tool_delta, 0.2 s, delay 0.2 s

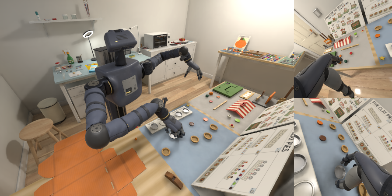R 143 593 477, 0 100 0, 92 0 -39, 54, tips 15 12 124, 24 80 126, 6 81 125, -10 40 66, -21 39 59. L 362 451 929, 0 100 0, -88 0 47, 96, tips 15 12 123, 21 -106 124, 4 -106 125, -13 -107 122, -28 -104 102. Base. Camera 621, -2 57 82, 100 3 0

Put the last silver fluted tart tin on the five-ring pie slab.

R500501513500500500487t500507500i500494500m500493500r500500500l499500499 L500500500 B500500500
